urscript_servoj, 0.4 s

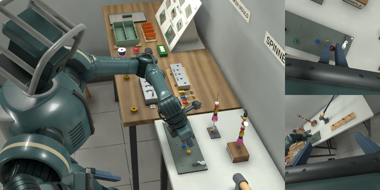R joints -27 72 93 130 -63 98 41, 276 -362 383, 68 35 -65, 9 -91 -40, 110. L joints 71 29 -77 109 -127 100 92, 480 104 86, 36 13 -92, 34 -94 0, 13. Torso joints 350. Base. Camera 366 -790 1044, -4 77 -64, 100 3 -3
servoj([-0.4730, 1.2637, 1.6158, 2.2707, -1.0987, 1.7129, 0.7156]) # right
rq_move(0) # right
servoj([1.2392, 0.5072, -1.3404, 1.8946, -2.2220, 1.7480, 1.6143]) # left
rq_move(224) # left
set_torso([0.350])
set_base([0.000, 0.000, 0.0000])

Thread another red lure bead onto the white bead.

servoj([1.3603, 0.6684, -1.2292, 1.8619, -2.0468, 1.6898, 1.2159]) # left
rq_move(254) # left
